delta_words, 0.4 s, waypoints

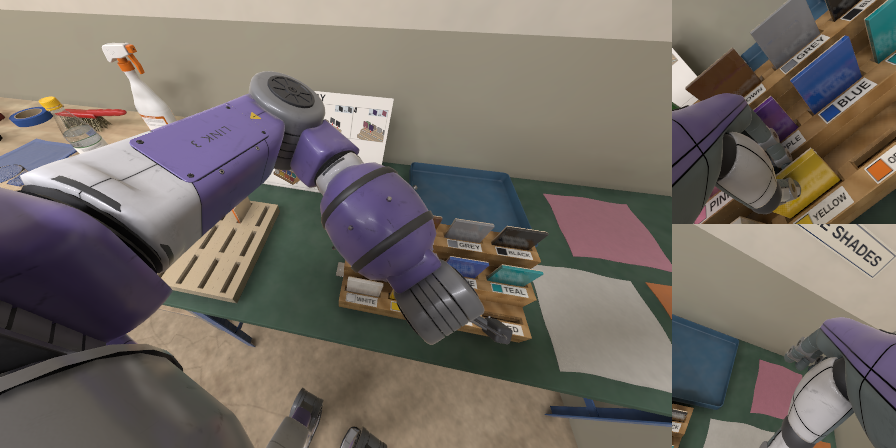R 456 3 171, 0 100 0, 47 0 88, 96, tips 15 -12 123, 21 106 124, 4 106 125, -13 107 122. L 160 441 179, 2 100 0, -32 0 -95, 3, tips 16 -36 124, 20 -54 126, 4 -53 125, -12 -50 121. Base. Head 28 52. Camera 544, 0 79 62, 100 0 0

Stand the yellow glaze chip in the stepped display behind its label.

R up 1 tipaway 0 L down 10 close 3t499481493i499514494m501503498r500503499 B500500500 E499500
